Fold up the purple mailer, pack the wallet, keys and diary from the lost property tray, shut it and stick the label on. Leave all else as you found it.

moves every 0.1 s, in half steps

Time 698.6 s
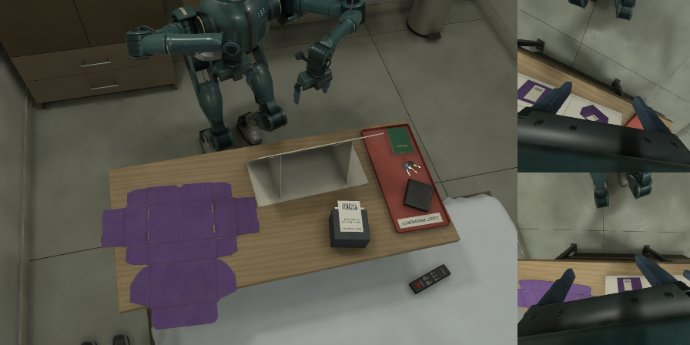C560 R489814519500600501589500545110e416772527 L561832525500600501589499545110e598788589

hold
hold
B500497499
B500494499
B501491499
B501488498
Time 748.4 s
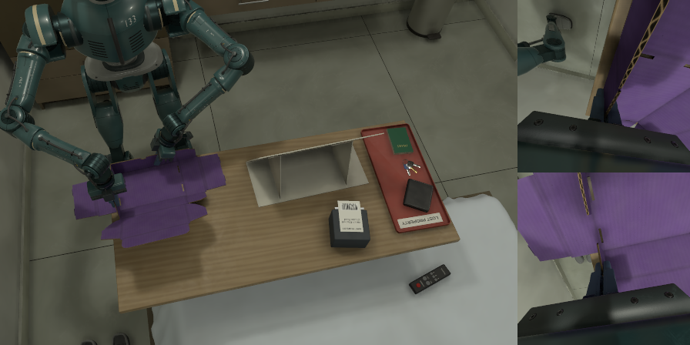C560 R393855425508599486595497530002e322797466 L420865473460591488527499404003e495780520

R492504516461500492500
R492506516462502494500
R492506516462502494500
R492508516461502492500
R492510516461502492500e474518515
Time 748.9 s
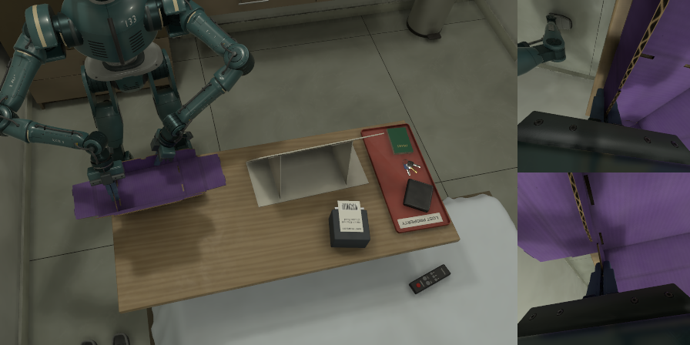C560 R392856430517586451595498530002e309801470 L420865473460591488527499404003e495780520

R494510515461502492500e478520514
R494512515461502492500e485528517
R493512513463504491500
R494514512463504491500
R496512511464502492500
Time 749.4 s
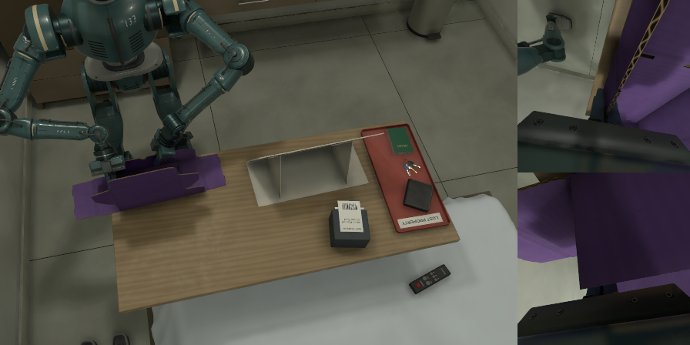C560 R390858435523560424596499528002e305809475 L420865473460591487527499404003e495780520

R498508507479502496500
hold
hold
R497506500 L497496500501500502515
R497508500496502501500
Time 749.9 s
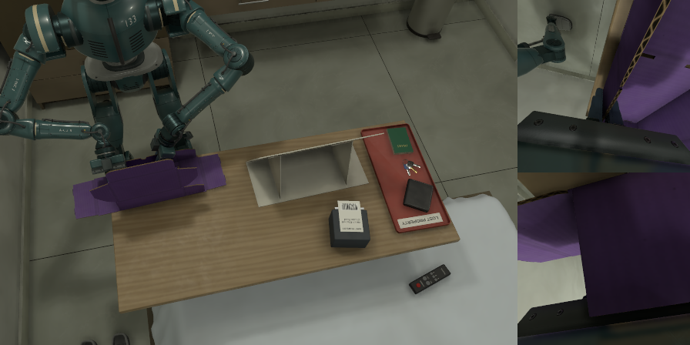C560 R390859436523554419596500527002e304811476 L420865473460591488527499404011e495780519

R499510498
L503496500
R499510498 L515470503
L528440507
L534430509e532460536
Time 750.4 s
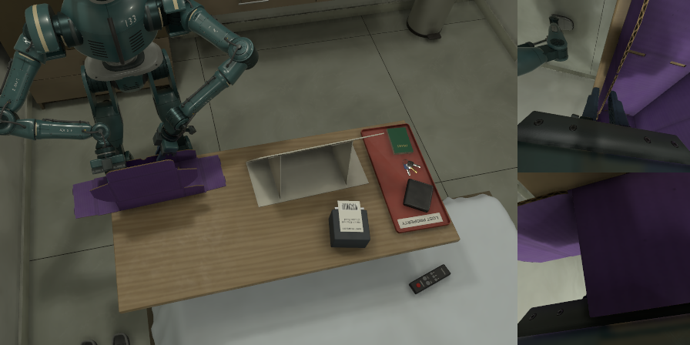C560 R390859436523553419596500527002e305812476 L424856475459591488527499404018e498776523

L537436512504496502489e532464539
L539458518514476509500e533482543
L541480521525456516500e535496549
Re500504500 L544492524531446521500e537506555
L545496526533442523500
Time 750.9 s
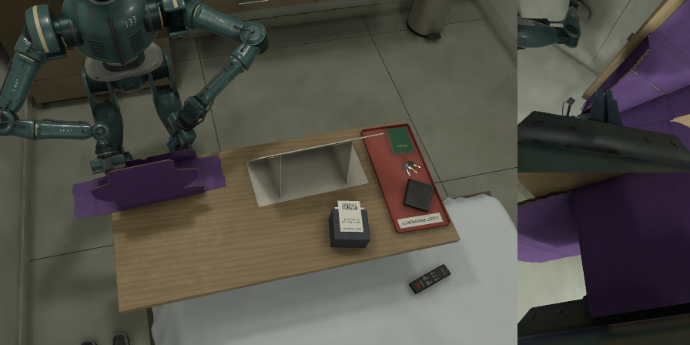C560 R390859436523553419596500527002e305812476 L435847480451587489557522421004e508772536

L546498528531440521500
L547500529531442521500
L545502526531442521500
L545506526531442521500e521504560
L547514525530442523500
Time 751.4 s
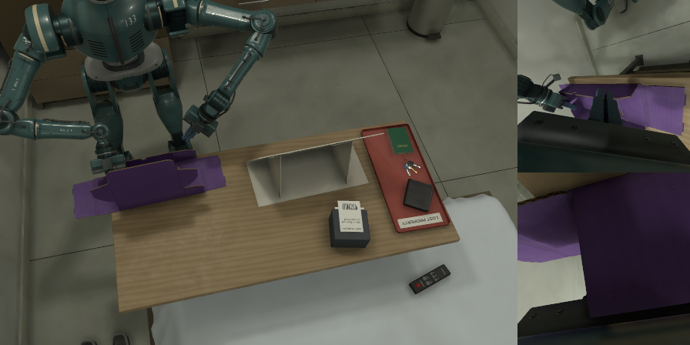C560 R390859436523553419596500527002e305811476 L448848488441579483580553473004e516775554

L549524521530442523500
L549536521531444521500
L545540519530448520500
L527526509517468512500
L510508503505490504500
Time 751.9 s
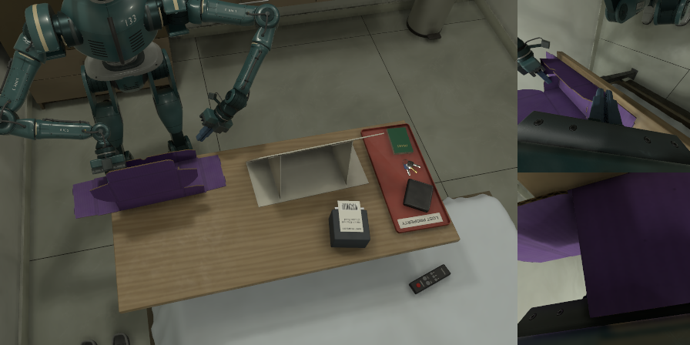C560 R390859436523553419596500527002e305811476 L458855493438574475571567520004e518779567

hold
hold
L476516485500500500495
L454532470
L454534462e486508433
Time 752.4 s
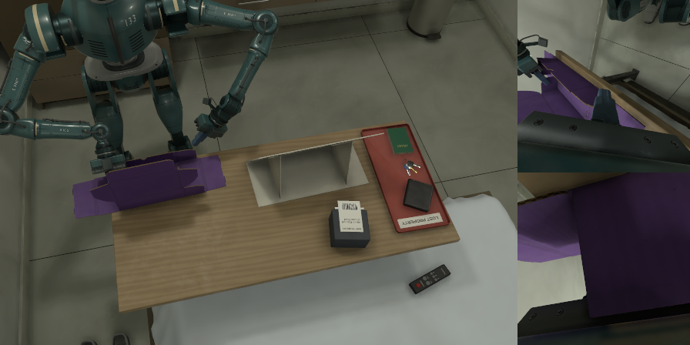C560 R390859436523553419596500527002e305811476 L452859489438574475571567520000e517781561

L468526459500502497500e483504435
L494512452e484506449
L511500442502502496500e484506457
L506496435504502495500e479498446
L489496433505502494500
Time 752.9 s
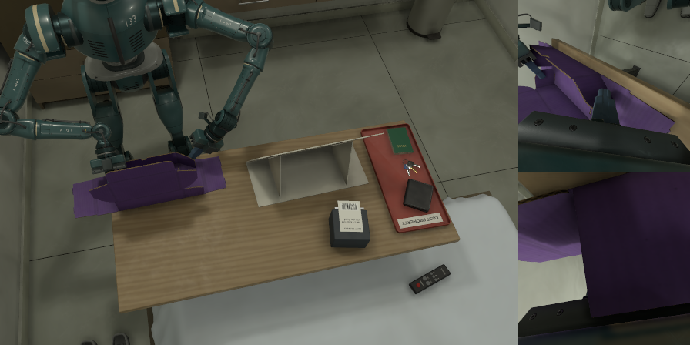C560 R390859436522553418597500526002e305811476 L450862474440577479574564520000e513782546

L469496440506502491500
L455496454504500492500
L443498471504500492500
L439500486504502492500
Re501504502 L442502504504502495500e470476460
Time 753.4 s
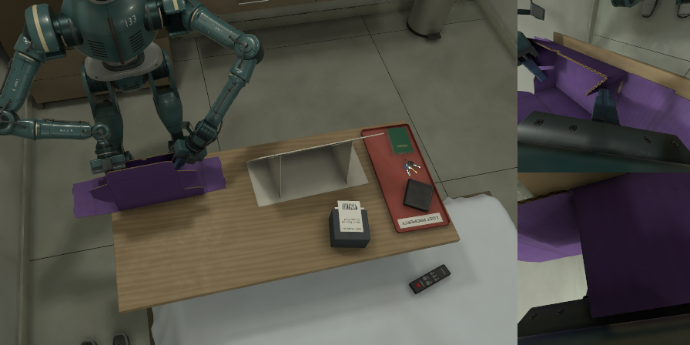C560 R390859436522553418596500526002e305811476 L437861465446582483579557522000e503778529

L454504515504502495500
L463504524
L468504524502500499500
L482502516
L500502503
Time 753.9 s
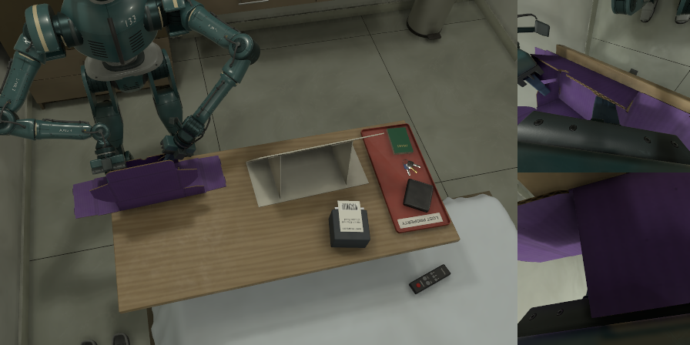C560 R390859436524553419596500528002e305811476 L429862470448584485581555522000e499773524

L529500485500500503500
L556498475498500504500
L570498487495498506500
L573500500493496510500
L581500491491496514500e535534556
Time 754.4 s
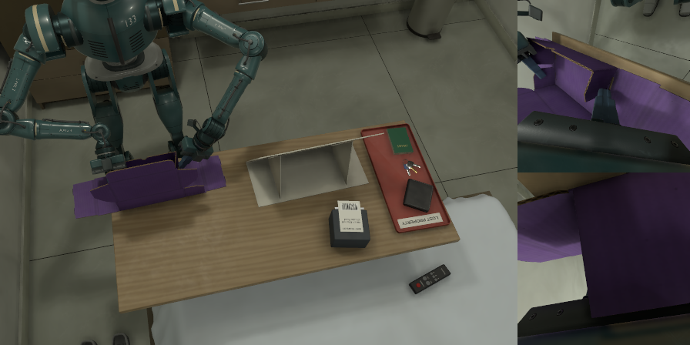C560 R390859436523553419596500528002e305811476 L445861467442579480576561521000e507780534

L588498470488494514500e524534545
L589498452486490495500e510512520
L585498440486486475500e498482494
L575496427486484468500e487468473
L562498420484482469500
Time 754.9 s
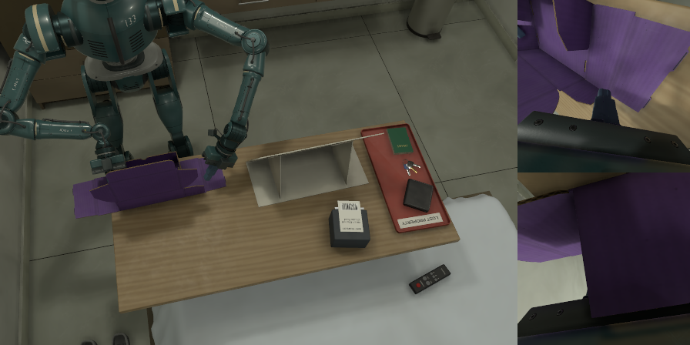C560 R390859436523553419596500528002e305811476 L468861452457582464582553522000e508780537

L528502421481484482500
L494506426482488496500
L464508447486492511500
L447506473490498523500
L457506510493500518500
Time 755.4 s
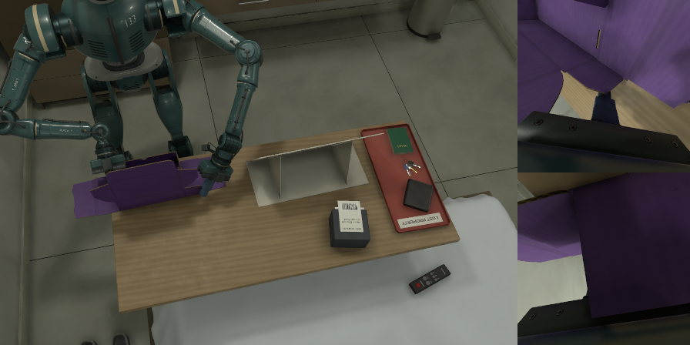C560 R390859436523553419596500528002e305811476 L463862439456575450577560521000e503786530

L476502541496500508500
L472498556e521472524
L462500556498498501500
L447500543
L434500525
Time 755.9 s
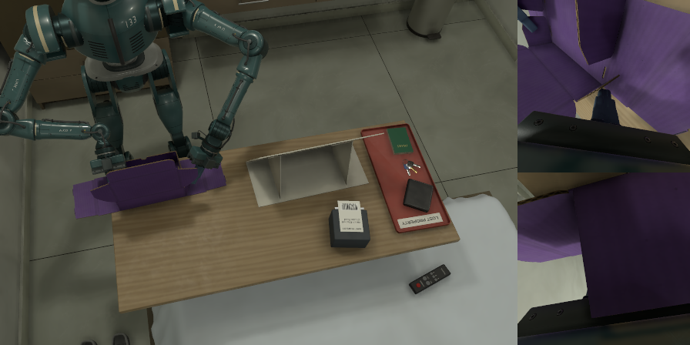C560 R390859436524553419596500528002e304811476 L452861452455572448575562521000e507778534

L430500503498500501500
L435500484
L447500470
L460502460500500500500
L473502458498498501500
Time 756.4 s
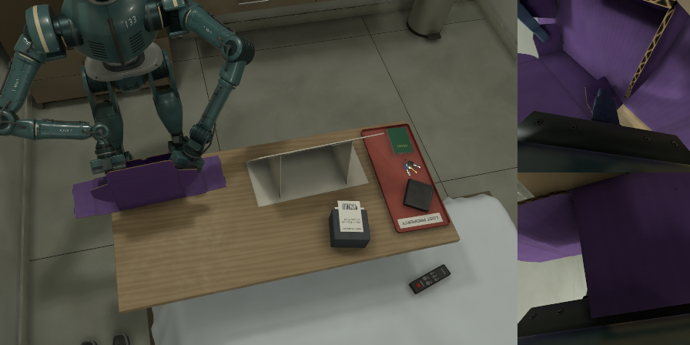C560 R390859436523553419596500527002e305812476 L438862445455572447575563521000e494770520

L485502461
L493500475
L504500495
L518500524
L536500548502502499500
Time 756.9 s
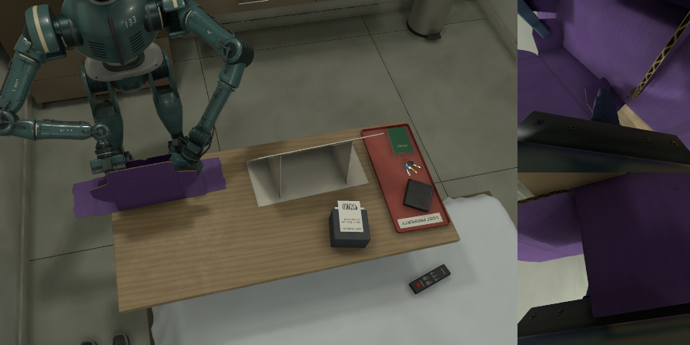C560 R390859436522553418596500526002e305812476 L439862445455571447575563521000e494772519

L554500544
L565502533e563532570
Re502506503 L574502537501502504500e568554589
L580498545500502510500
L584496554498500511500
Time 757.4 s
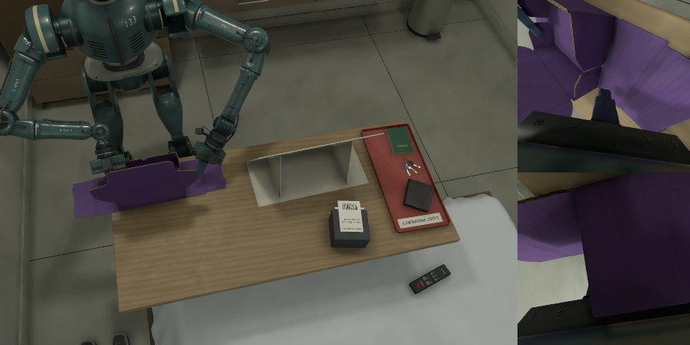C560 R390859436523553418596500527002e305812476 L458861457451569447572566520000e510782541

L582494558497500512500
L579494558498502514500
L582496558498502514500e517520585
L581494557497502512500
L573494553497502512500
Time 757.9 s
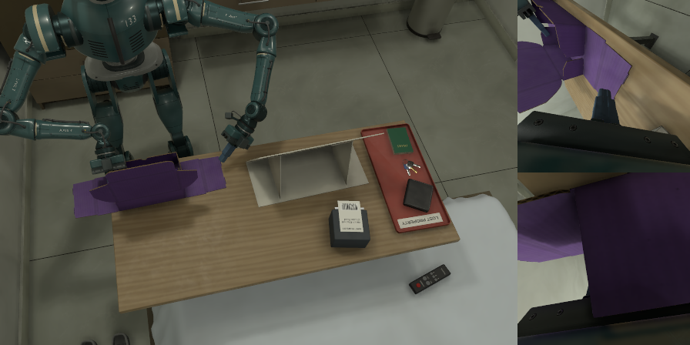C560 R390859436523553418596500527002e305811476 L481859474443562446564575518000e517790567

L544498532
L516500511500500503500
hold
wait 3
L499502498
L499504498
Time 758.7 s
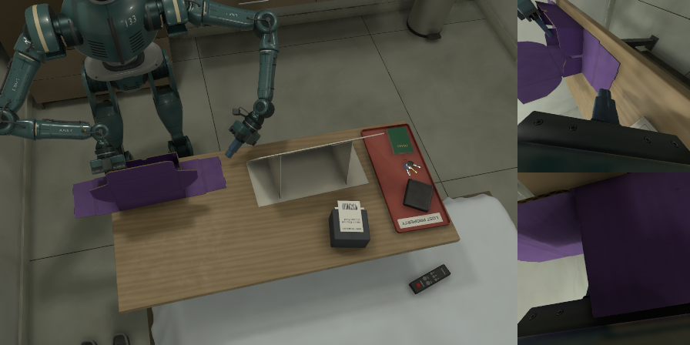C560 R390859436523553418596500527002e305811476 L484858477441560446562577517000e518790572

hold
hold
hold
R497512500500500493500 L497510492497500500500
R494512499502500486500 L495520486496500498500
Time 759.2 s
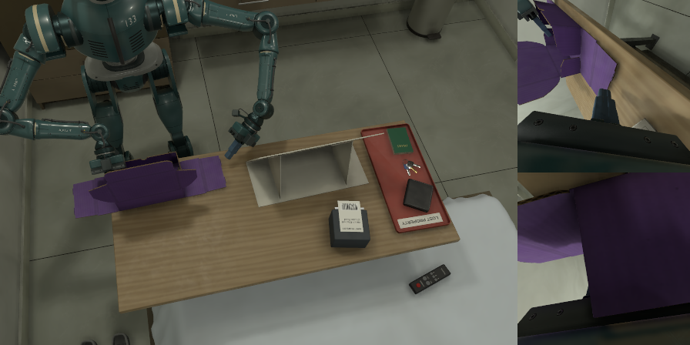C560 R390859435525553419596496527002e304811476 L484860476441559445562577516000e518791571

R493512500502498483500 L492524483496498498500
R493512500502498483500 L489522483496498501500
R493512500501500484500 L474516479494496502500e493526488
R493512500501500484500 L454512472495494504500e492530489
L447510470494494505500e489538488
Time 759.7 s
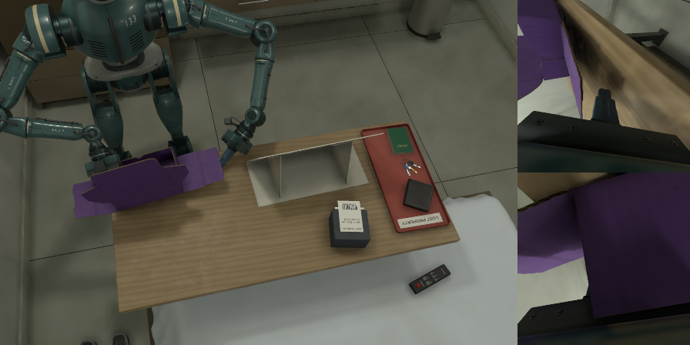C560 R388859435533552421595482527002e298811479 L476865470442556440560578514000e516797568

L451508472494494505510e489532486
R501512502496500505500 L468498481498498501500e495510486
R504512502494500512500 L487486490502502499520
R505512504494500515500 L497484492503504498500
R507512502495500516500 L498486494505504496512
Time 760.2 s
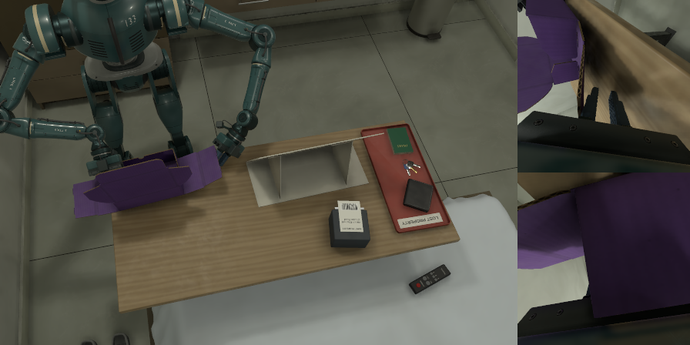C560 R389859435528552420596490527002e300811478 L470863466442555440561578514025e515800564

R507512502493500518500 L497484492505504496500
R507512502495500516500 L496482491505504496513
R504512502496500511500e517502492 L488476484508508494500
L480472480512512493516
L477468477512512493500
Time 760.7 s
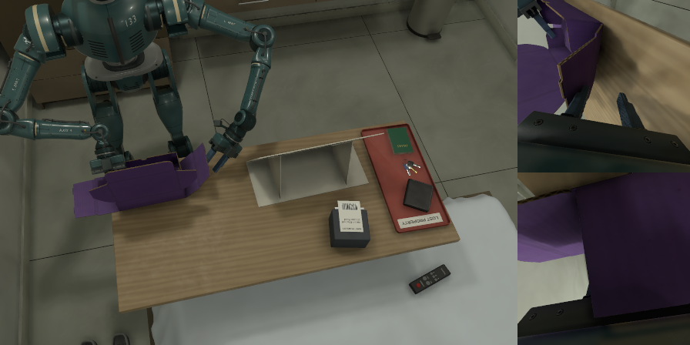C560 R390859435523553418596500527002e305811476 L467856462441563449566574515054e515794558

L476470475514512495514
L473476481514510495500
L466484488512510493512e491474462
L463488491512510493500
L462486489511508494500
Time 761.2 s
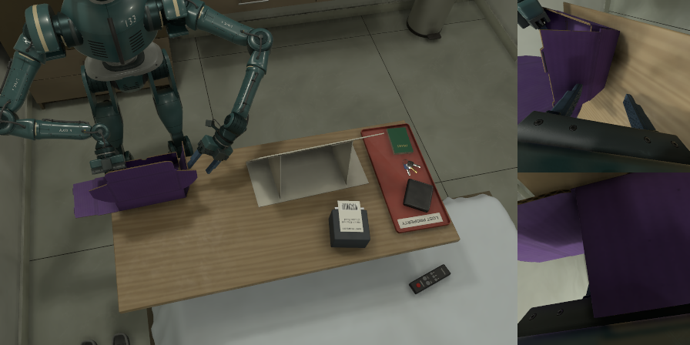C560 R390859436523553418596500527002e305811476 L458851458441572463572568517075e512788547

L452482486507504492500
L444482482503500490503
L454494480498496484500
L471510482497494480500
L479518483496494478500
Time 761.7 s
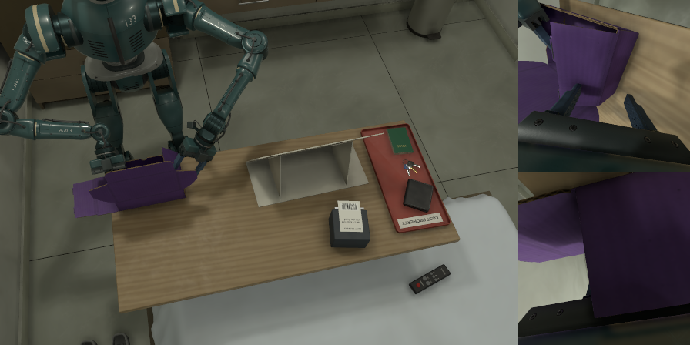C560 R390859435523553418596500527002e305811476 L448850454453580463580556519078e508782537

L481522482497494477482e476466458
L480520480496494478500
L478520481495494481476
L480522487498496481500
L486522491497496480500
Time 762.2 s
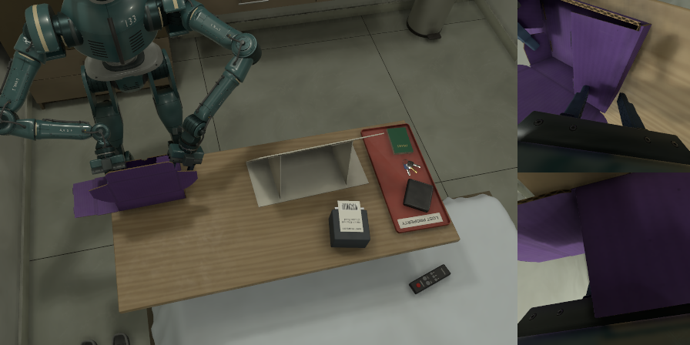C560 R390859435523553418596500527002e305811476 L442854450471586458589540521052e501775526

L491522494497496482500
L496522498496496485500
L502524499497496482500
L503526500497498477492
L504526502498498471500
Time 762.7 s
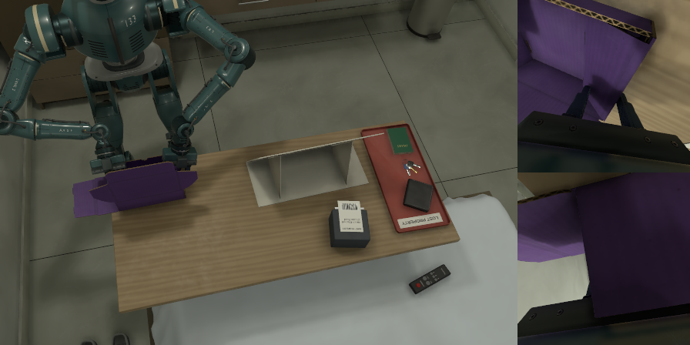C560 R390859435523553418596500527002e305811476 L442860449488588454595524522045e496775520

L506528501500498470491
L506528501499498476500
L506528501497498480495
L506526501497500480500e474508479
L506522501497500482500e475506481
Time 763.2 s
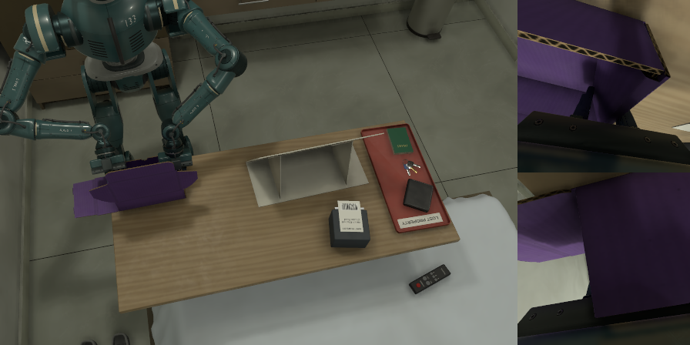C560 R390859435523553418596500527002e305811476 L443866450509587452597503523035e489776514

L504510499497500490500
L503504500499500496465
L506500501
L508500501
L508500501502500499500
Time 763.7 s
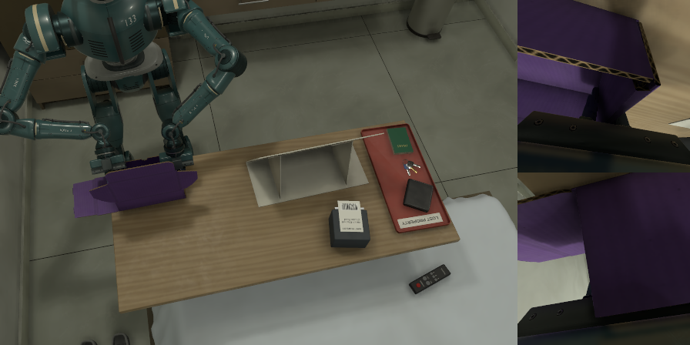C560 R390859435523553418596500527002e305811476 L445866450511586450597501523014e488776514

L506502501
L499502498
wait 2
L499508498500500500508
L499514498
L499522498
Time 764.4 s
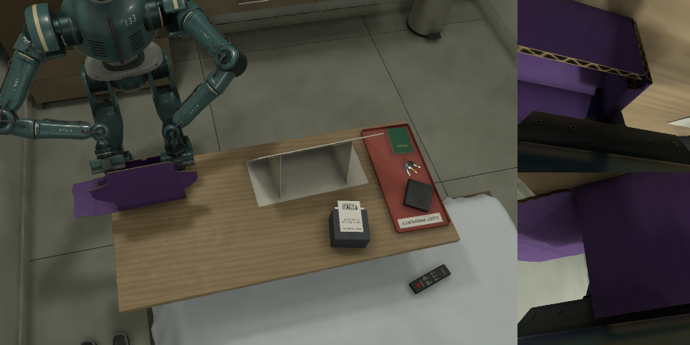C560 R390859435523553418596500527002e305811476 L446867450512586451597500523010e489777514

L499526498
L500528500
L500530500
L500530500500500500508
hold
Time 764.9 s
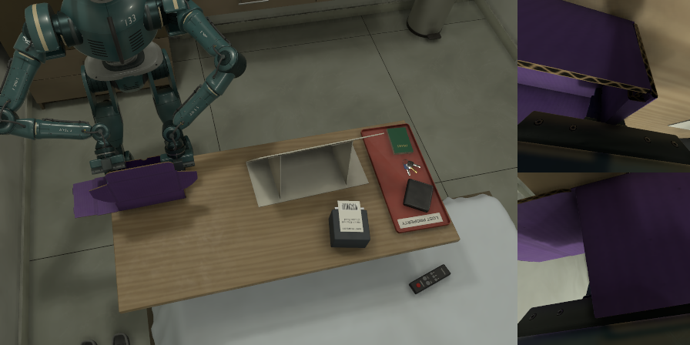C560 R390859435523553418596500527002e305811476 L446868450512587452597500523010e488778514

hold
L500526497497500500510
L500526497497500500503
L500526497497500500497
hold
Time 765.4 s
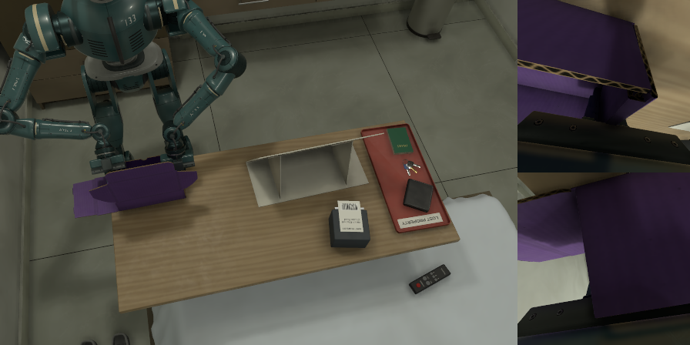C560 R390859435523553418596500527002e305811476 L446869451511587453597500523015e488778514

L503524498
hold
hold
hold
L503524498496500498497
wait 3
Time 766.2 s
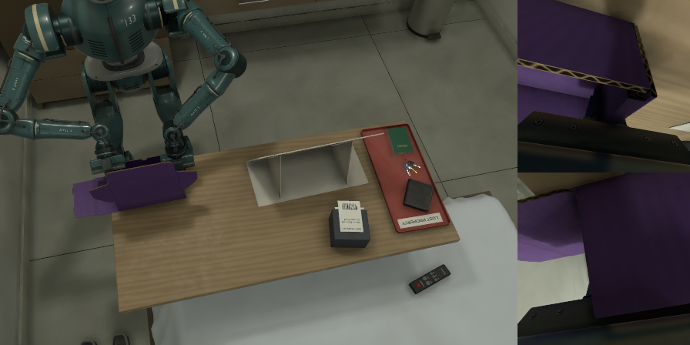C560 R390859435523553418596500527002e305811476 L445869451510588453597501523013e488778514

L503520498495500496487
L503514498
R504510502498504501500 L500508497496500498500
R505508504498510501500 L500504497
R508506504497514500500 L500502497
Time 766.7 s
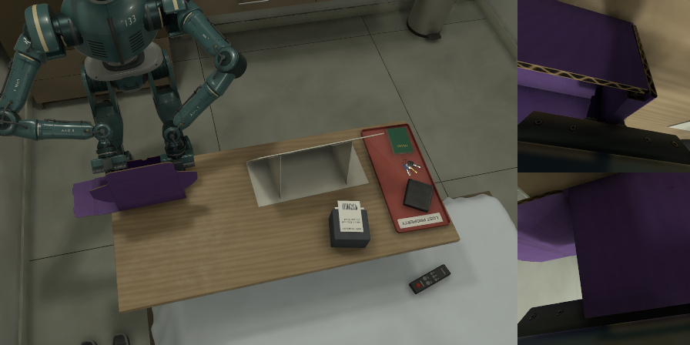C560 R390859436519553417597500522002e306812476 L446869451511587453597500523009e488778514

R508504504497514500516
hold
hold
hold
hold
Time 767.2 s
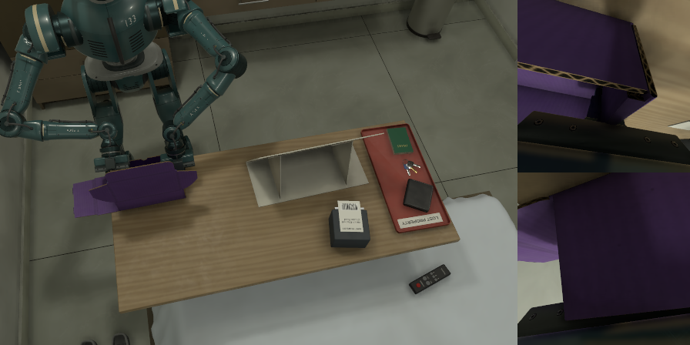C560 R391859436515552416598500518018e310814476 L446868451511587452597500523009e488778514

R501506502500502500500
R501500502
R500474500
R499444498
R497432500e492470486
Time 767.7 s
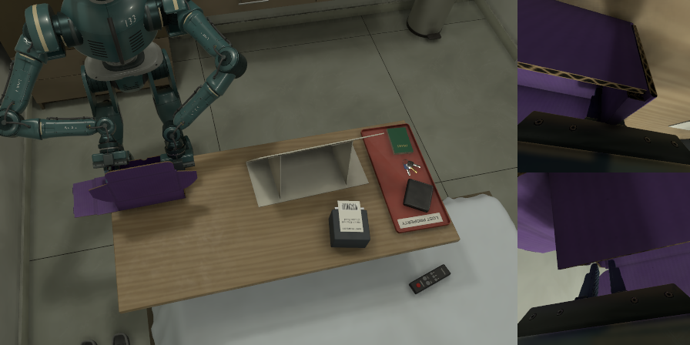C560 R391851436514553416599500517018e309812475 L446868451511587452597500523009e488778514

R490440500503498498489e480466490 Le498500497
R466466501525486486500e424454513
R442490506547472472500e370438544
R434502510551470468500e366434562
R438506512550472470500
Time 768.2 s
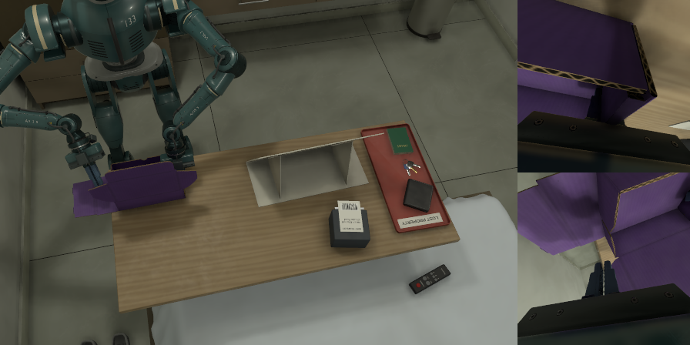C560 R378844438540571442592474531005e286798481 L446868451511587452597500523009e488777514

R444508510545474473500
R447510503537480476500
R449514499533484480500
R450518498532486483500
R448524497534486482500e483504523
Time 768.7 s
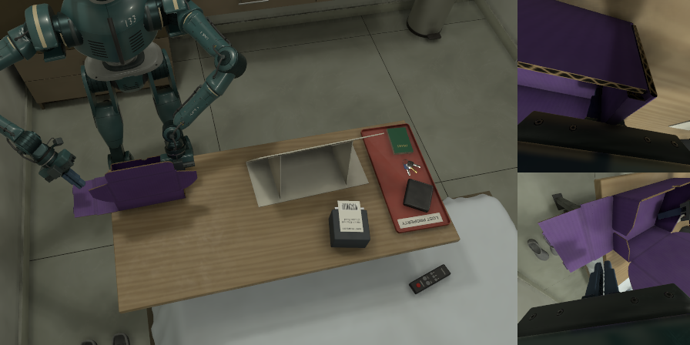C560 R363848438561575475578446531005e271788493 L446868451511587452597500523009e488777514

R442530496534486482500e489524521
R434536495535486480500e499524508
R427542493540484477500e511528494
R431536492539484475500
R462520496522492486500
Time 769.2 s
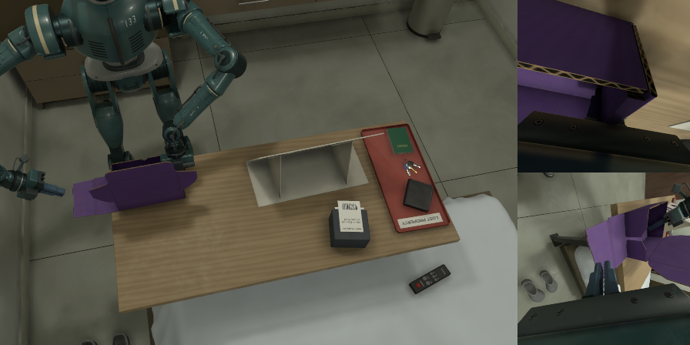C560 R345857435576564509562424518005e272795494 L446868451511587453597500523009e488777514

hold
R501500502500500500500
hold
hold
R499536496502504493495
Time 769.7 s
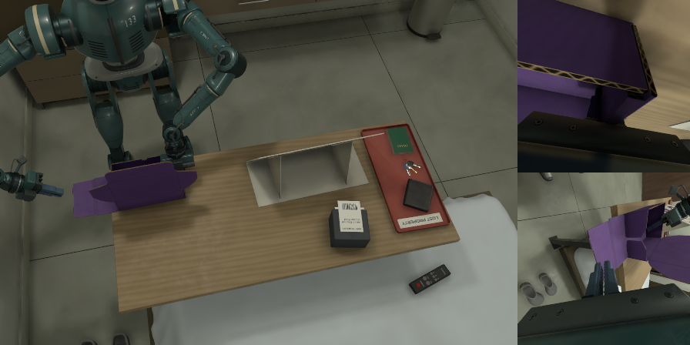C560 R345858435577563509561423518005e273796494 L446868451511587452597500523009e488777514

R501570492502508486500
R507580492501508482500
R514568492501508482500
R534548495500508487500
R553526497498506494500
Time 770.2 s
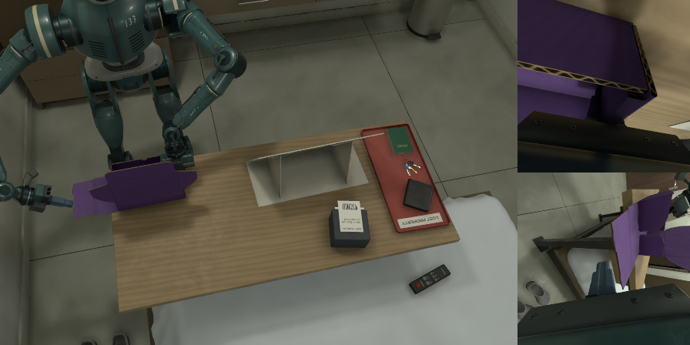C560 R350876434586551504550415512000e280809492 L446868451511587453597500523009e488777514

R563510500498506497500
R560498499498504497510
R540480500497502502509
R519460498497502510515
R504448499498502514500
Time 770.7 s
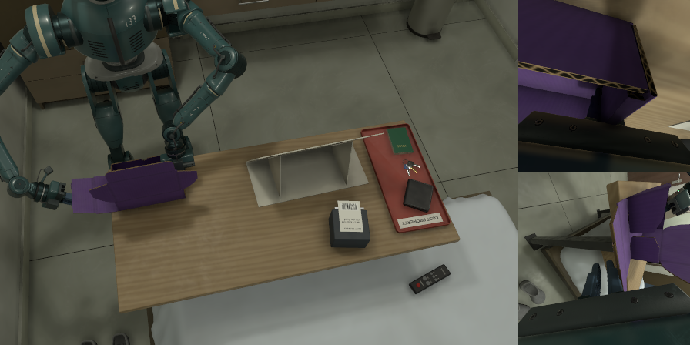C560 R361870434584554500553416513016e281809491 L446868451511587452597500523009e488777514

R503444500497500515518
R506442501497500515500
R510446500497500515518
R517456502497500512500
R524464505497500510516
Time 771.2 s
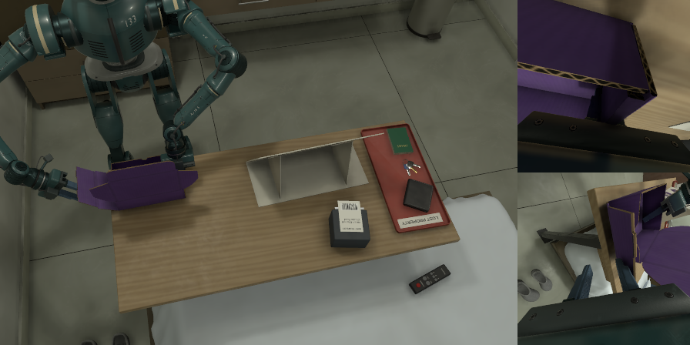C560 R364856434576565498564425515047e276798491 L446868451511587452597501523009e488777514

R525470506499498508500
R526470505499498508514
R532476506499500508500
R536484508499500508512
R537486509497500510500
